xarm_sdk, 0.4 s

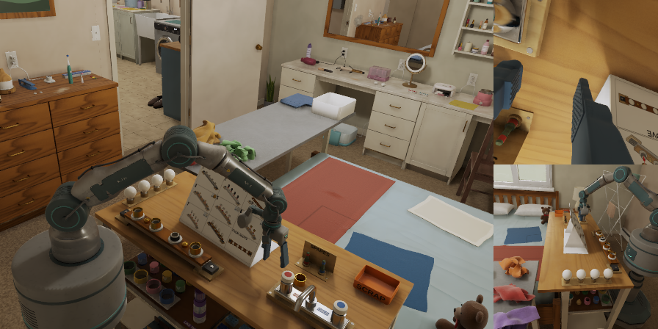R 507 -467 886, 1 1 -100, -4 100 1, 62. Base. Camera -485 -1060 1863, 72 52 -46, 62 -78 7
arm.set_servo_cartesian([507.1, -466.7, 886.3, 179.5, 0.5, -177.4])
arm.set_gripper_position(589)
base.move(0.0, 0.0, 0.0)

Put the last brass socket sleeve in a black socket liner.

arm.set_servo_cartesian([539.3, -553.4, 871.4, 180.1, -3.4, -153.2])
